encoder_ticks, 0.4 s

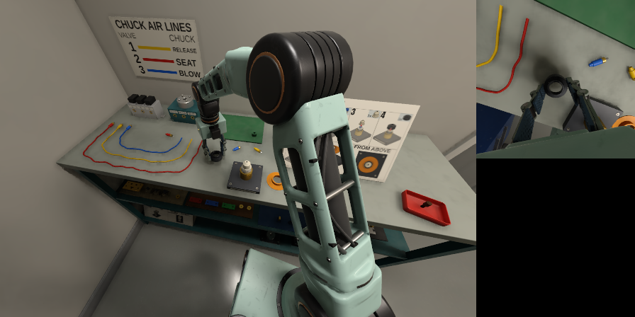R joints -43 36 7 86 -5 59 5, 401 413 50, 0 0 -100, 73 -68 0, 53. Torso joints 315. Base. Camera -7 162 567, 61 22 -76, 34 -94 0
1556,2454,2128,3024,1991,2715,2103,53,315,0,0,2048

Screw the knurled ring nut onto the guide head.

1674,2364,2262,3051,1941,2790,1587,39,315,0,0,2048
